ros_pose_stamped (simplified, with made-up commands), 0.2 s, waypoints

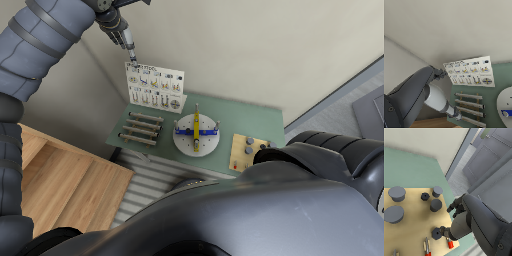R 112 -518 82, 17 4 -99, 25 -97 0, 26, tips 15 18 124, 15 75 125, 7 43 74, -10 40 66, -21 39 60. L 603 24 539, 0 0 -100, -100 0 0, 96, tips 15 12 123, 21 -106 124, 4 -106 125, -13 -107 122, -28 -104 102. Base. Head -20 62. Camera 111 -22 819, 44 -16 -88, -34 -94 0
right_pose: {position: {x: 0.1118, y: -0.5178, z: 0.0817}, orientation: {x: -0.988, y: -0.125, z: -0.085, w: 0.010}}
right_gripper: {position: 0.0258}
right_thumb: {thumb_x: 0.0148, thumb_y: 0.0184, thumb_z: 0.1243}
right_index: {index_x: 0.0147, index_y: 0.0751, index_z: 0.1252}
right_middle: {middle_x: 0.0065, middle_y: 0.0433, middle_z: 0.0744}
right_ring: {ring_x: -0.0096, ring_y: 0.0403, ring_z: 0.0664}
right_little: {little_x: -0.0213, little_y: 0.0389, little_z: 0.0598}
left_pose: {position: {x: 0.6029, y: 0.0245, z: 0.5394}, orientation: {x: 0.707, y: -0.707, z: 0.000, w: 0.000}}
left_gripper: {position: 0.0960}
left_thumb: {thumb_x: 0.0151, thumb_y: 0.0120, thumb_z: 0.1231}
left_index: {index_x: 0.0211, index_y: -0.1057, index_z: 0.1242}
left_middle: {middle_x: 0.0040, middle_y: -0.1062, middle_z: 0.1253}
left_ring: {ring_x: -0.0125, ring_y: -0.1069, ring_z: 0.1215}
left_little: {little_x: -0.0281, little_y: -0.1044, little_z: 0.1022}
base: {forward: 0.0000, left: 0.0000, turn_left: 0.000}
head: {pan: -0.348, tilt: 1.082}

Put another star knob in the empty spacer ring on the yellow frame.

right_pose: {position: {x: 0.1054, y: -0.5029, z: 0.0756}, orientation: {x: -0.976, y: -0.199, z: -0.084, w: 0.016}}
right_thumb: {thumb_x: 0.0146, thumb_y: 0.0184, thumb_z: 0.1244}
right_index: {index_x: 0.0148, index_y: 0.0755, index_z: 0.1248}
right_middle: {middle_x: 0.0065, middle_y: 0.0433, middle_z: 0.0745}
right_ring: {ring_x: -0.0096, ring_y: 0.0404, ring_z: 0.0665}
right_little: {little_x: -0.0214, little_y: 0.0389, little_z: 0.0601}
left_pose: {position: {x: 0.6030, y: 0.0243, z: 0.5394}, orientation: {x: 0.707, y: -0.707, z: 0.000, w: 0.000}}
head: {pan: -0.345, tilt: 1.081}
